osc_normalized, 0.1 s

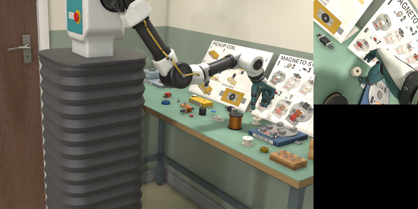R 588 -295 83, 0 0 -100, 99 12 0, 58, tips 15 10 124, 24 83 126, 6 84 125, -10 40 66, -22 39 60. Base. Camera -695 -1421 569, 54 79 -29, 83 -55 3

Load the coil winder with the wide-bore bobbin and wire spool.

[-0.007, -0.005, -0.049, 0.000, 0.000, 0.000, -0.21, 0.000, 0.000, 0.000, 0.000, 0.000, 0.000, 0.000, 0.000, 0.000, 0.000, 0.000, 0.000, 0.000, 0.000, 0.000, 0.000, 0.000, 0.000]
